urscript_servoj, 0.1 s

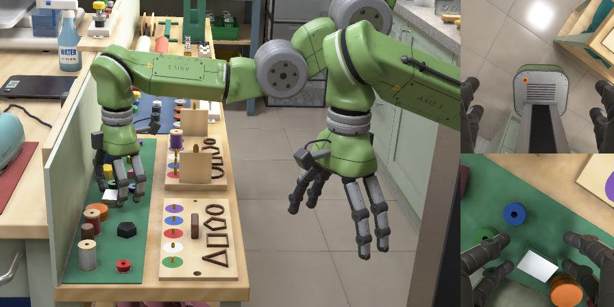R joints 33 13 29 53 141 116 19, 489 -460 26, 0 0 -100, 0 100 0, 59, tips 18 -38 147, 18 37 147, -18 38 147, -18 -37 147. L joints -27 -37 86 63 122 146 -121, 387 38 162, 0 0 -100, 0 -100 0, 126, tips 18 74 147, 18 -74 147, -18 -74 147, -18 74 147. Torso joints 758. Base. Camera 1023 626 636, -55 -74 -40, -81 58 4
servoj([0.5708, 0.2244, 0.5098, 0.9205, 2.4626, 2.0306, 0.3263]) # right
rq_move(135) # right
set_thumb([0.018, -0.038, 0.147]) # right
set_index([0.018, 0.037, 0.147]) # right
set_middle([-0.018, 0.038, 0.147]) # right
set_ring([-0.018, -0.037, 0.147]) # right
servoj([-0.4799, -0.6536, 1.4943, 1.1077, 2.1240, 2.5423, -2.1087]) # left
rq_move(0) # left
set_thumb([0.018, 0.074, 0.147]) # left
set_index([0.018, -0.074, 0.147]) # left
set_middle([-0.018, -0.074, 0.147]) # left
set_ring([-0.018, 0.074, 0.147]) # left
set_torso([0.758])
set_base([0.000, 0.000, 0.0000])

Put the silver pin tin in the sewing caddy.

servoj([0.5706, 0.2261, 0.5043, 0.9197, 2.4672, 2.0216, 0.3314]) # right
set_index([0.018, 0.038, 0.147]) # right
set_ring([-0.018, -0.038, 0.147]) # right
